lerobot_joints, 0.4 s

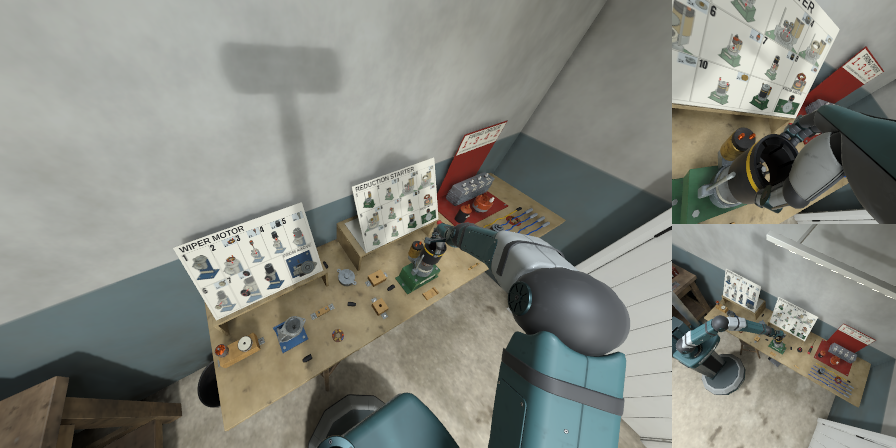R joints -45 49 84 10 -1, 532 487 267, 0 -1 -100, 70 71 0, 69, tips 15 6 125, 23 90 126, 6 91 125. Torso joints 834. Base. Head 62 50. Camera -23 242 961, 30 57 -77, 88 -47 0
{"j1.pos": -44.7, "j2.pos": 48.9, "j3.pos": 84.3, "j4.pos": 10.0, "j5.pos": -0.7, "grip.pos": 72, "thumb_x.pos": 14.8, "thumb_y.pos": 6.5, "thumb_z.pos": 124.6, "index_x.pos": 23.4, "index_y.pos": 90.2, "index_z.pos": 125.5, "middle_x.pos": 6.2, "middle_y.pos": 90.6, "middle_z.pos": 125.3, "t1.pos": 833.6, "forward.pos": 0.0, "left.pos": 0.0, "turn_left.pos": 0.0, "pan.pos": 61.9, "tilt.pos": 49.9}

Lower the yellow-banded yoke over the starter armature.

{"j1.pos": -44.7, "j2.pos": 51.8, "j3.pos": 84.0, "j4.pos": 7.3, "j5.pos": -0.7, "grip.pos": 56, "thumb_x.pos": 15.8, "thumb_y.pos": 35.6, "thumb_z.pos": 120.7, "index_x.pos": 21.8, "index_y.pos": 73.5, "index_z.pos": 125.3, "middle_x.pos": 6.3, "middle_y.pos": 76.2, "middle_z.pos": 123.5, "t1.pos": 833.9, "forward.pos": 0.1, "left.pos": 0.0, "turn_left.pos": 0.0, "pan.pos": 61.9, "tilt.pos": 49.9}
